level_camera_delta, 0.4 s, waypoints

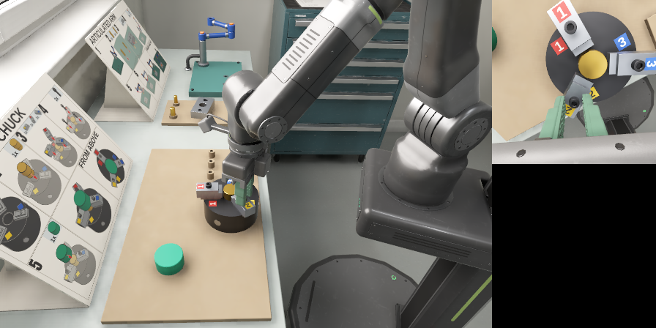R 15 491 495, 0 100 0, 41 0 91, 21. Base. Camera 602, 2 64 77, 100 -4 0

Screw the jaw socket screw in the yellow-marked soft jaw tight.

R500500500500500500479 B500500500
